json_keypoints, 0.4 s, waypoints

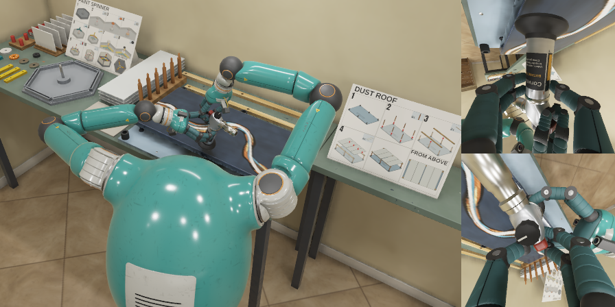R 442 40 1103, 17 33 -93, -61 78 16, 0, tips 0 -8 143, 12 12 146, -12 -4 141. L 428 33 1054, 31 -87 -37, 94 22 27, 32, tips 0 24 145, 12 -25 146, -12 -25 146. Base. Camera -762 -269 2000, 74 14 -65, 21 -98 3
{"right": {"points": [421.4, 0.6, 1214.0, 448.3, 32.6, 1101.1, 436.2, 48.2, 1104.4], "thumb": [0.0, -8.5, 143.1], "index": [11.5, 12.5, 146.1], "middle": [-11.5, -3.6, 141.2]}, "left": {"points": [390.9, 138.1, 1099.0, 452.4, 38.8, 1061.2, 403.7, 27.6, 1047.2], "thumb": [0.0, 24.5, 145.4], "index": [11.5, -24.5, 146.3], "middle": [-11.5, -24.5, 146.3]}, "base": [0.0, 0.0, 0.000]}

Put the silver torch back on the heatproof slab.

{"right": {"points": [419.3, -2.3, 1222.2, 446.4, 29.7, 1109.3, 434.3, 45.3, 1112.6], "thumb": [0.0, 14.7, 128.7], "index": [11.5, -13.5, 133.1], "middle": [-11.5, -14.4, 134.5]}, "left": {"points": [391.0, 138.1, 1099.0, 445.5, 37.2, 1059.0, 410.5, 29.1, 1049.1], "thumb": [0.0, -7.1, 130.8], "index": [11.5, 0.8, 137.1], "middle": [-11.5, 0.9, 137.1]}, "base": [0.1, 0.2, 0.000]}
